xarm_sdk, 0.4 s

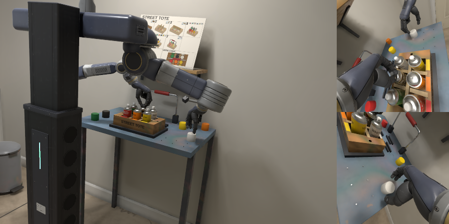R 453 -320 69, 0 0 -100, 76 65 0, 60, tips 15 9 124, 24 84 125, 6 84 126, -10 40 66, -22 39 60. L 464 -20 132, 4 -5 -100, -59 80 -6, 1, tips 16 -40 122, 23 -50 124, 6 -61 126, -10 -43 56, -22 -42 51. Base. Camera -727 -706 460, 88 39 -25, 43 -90 11
right.set_servo_cartesian([452.5, -320.4, 69.2, 179.9, -0.3, 130.6])
right.set_gripper_position(531)
right.move_thumb(15.0, 9.3, 124.1)
right.move_index(23.6, 84.2, 125.3)
right.move_middle(5.9, 84.3, 125.6)
right.move_ring(-9.9, 40.0, 66.0)
right.move_little(-21.7, 38.7, 59.8)
left.set_servo_cartesian([464.3, -20.2, 132.0, -176.6, 0.1, -143.7])
left.set_gripper_position(8)
left.move_thumb(15.6, -39.8, 122.4)
left.move_index(23.0, -50.3, 123.6)
left.move_middle(5.6, -61.2, 125.5)
left.move_ring(-9.8, -43.1, 56.2)
left.move_little(-21.8, -41.5, 51.0)
base.move(0.0, 0.0, 0.0)

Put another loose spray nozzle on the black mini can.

right.set_servo_cartesian([452.9, -320.4, 69.3, 180.0, -0.3, 130.6])
right.set_gripper_position(530)
right.move_thumb(15.1, 9.4, 124.1)
right.move_index(23.8, 84.7, 125.5)
right.move_middle(5.8, 84.5, 125.6)
right.move_little(-21.5, 38.6, 59.8)
left.set_servo_cartesian([465.1, -18.0, 125.9, -177.0, -0.3, -155.3])
left.set_gripper_position(0)
left.move_thumb(14.4, -57.3, 115.6)
left.move_index(22.1, -47.1, 122.5)
left.move_middle(5.3, -43.9, 116.8)
left.move_ring(-9.9, -43.3, 56.1)
left.move_little(-21.2, -40.7, 51.6)
base.move(0.1, 0.0, 0.0)
